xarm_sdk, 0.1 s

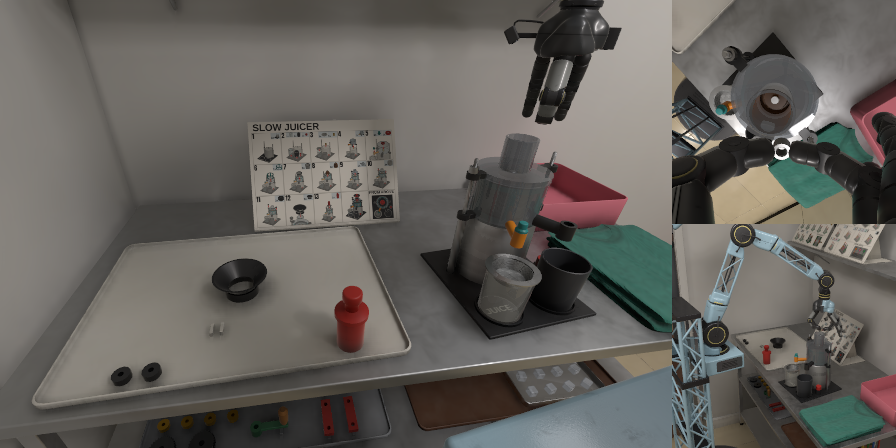R 592 -219 353, 0 1 -100, 70 -72 -1, 13, tips 0 -21 158, 30 99 174, 0 15 160, -30 101 173. Camera 83 333 500, 83 -24 -51, -28 -96 1
arm.set_servo_cartesian([591.7, -218.7, 352.6, -179.4, -0.3, 44.1])
arm.set_gripper_position(70)
arm.move_thumb(0.0, -21.3, 157.6)
arm.move_index(30.3, 99.5, 174.2)
arm.move_middle(0.0, 14.6, 160.0)
arm.move_ring(-30.3, 100.6, 173.4)

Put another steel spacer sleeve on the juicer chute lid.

arm.set_servo_cartesian([595.8, -267.4, 332.9, -179.8, -0.3, 44.0])
arm.set_gripper_position(0)
arm.move_thumb(0.0, -19.1, 156.7)
arm.move_index(30.3, 100.0, 174.0)
arm.move_middle(0.0, 9.8, 157.4)
arm.move_ring(-30.3, 100.2, 173.6)
